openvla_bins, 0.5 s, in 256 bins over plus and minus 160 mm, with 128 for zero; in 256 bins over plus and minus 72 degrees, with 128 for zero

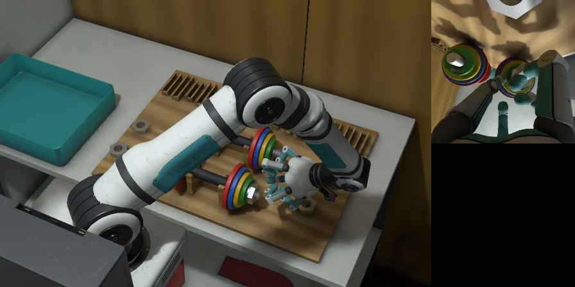R 137 92 1626, -66 11 74, -74 6 -67, 22, tips 0 -2 148, 25 -8 108, 16 22 108, -16 22 108, -26 -9 109. Base. Camera 1354, -3 -69 -73

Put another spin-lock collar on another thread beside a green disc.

134 120 115 142 126 113 33 128 129 128 128 128 128 128 128 128 128 128 128 128 128 128 128 128 128
